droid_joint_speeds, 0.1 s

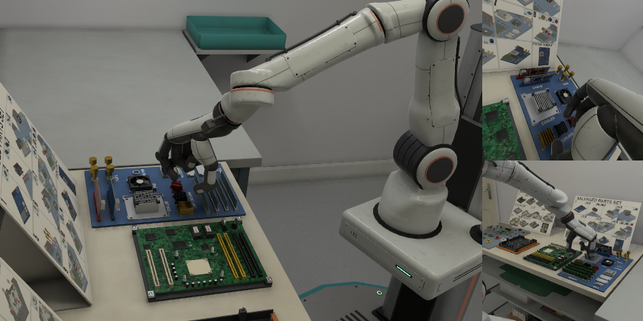R joints 19 6 113 -50 50 66, 564 -253 64, 6 8 -100, 28 -96 -6, 29, tips 22 29 160, 24 98 157, 9 62 105, -14 57 94, -30 55 85. Torso joints 357. Base. Camera 1209 690 791, -56 -66 -49, -80 60 11

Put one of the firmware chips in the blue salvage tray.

[0.04, -0.13, 0.15, 0.39, -0.44, -0.51, 0.90, 0.006, 0.022, -0.006, 0.004, -0.038, -0.002, 0.000, 0.000, 0.000, 0.000, 0.000, 0.000, 0.000, 0.000, 0.000, 0.000, 0.000, 0.000, 0.00]
